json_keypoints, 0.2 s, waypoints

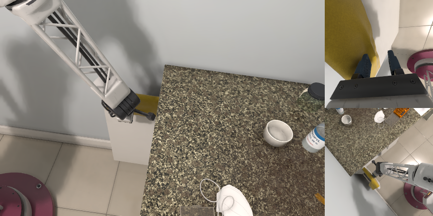R 648 375 665, 0 42 -91, 0 -91 -42, 44. Camera 793 -190 1459, -1 61 -79, 99 12 7
{"arm": {"points": [647.5, 324.8, 774.0, 647.6, 404.3, 678.5, 647.7, 346.1, 651.6]}}

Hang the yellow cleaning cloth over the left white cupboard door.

{"arm": {"points": [648.0, 324.3, 773.7, 647.8, 404.3, 678.7, 647.8, 346.3, 651.5]}}
